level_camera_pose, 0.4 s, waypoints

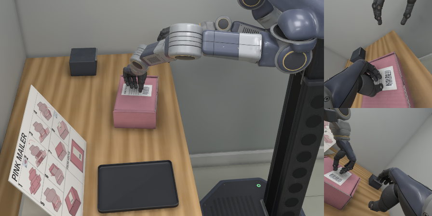R 32 895 1561, -57 82 2, -82 -57 3, 65, tips 15 7 125, 21 86 126, 4 87 125, -12 87 122, -27 89 109. L -79 977 1408, 1 100 3, 31 3 -95, 12, tips 14 -34 124, 21 -61 125, 4 -61 125, -13 -61 122, -27 -63 109. Base. Camera 1080, 0 61 79, 100 -1 0
R508724640443582502418443503065t500500500i500500500m500500500r500500500l500500500 L480744602501600503531503405012t500500500i500500500m500500500r500500500l500500500 B500500500

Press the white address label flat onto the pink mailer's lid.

R508724640442581502419442503064 L489746604501600503531503405012t501501500
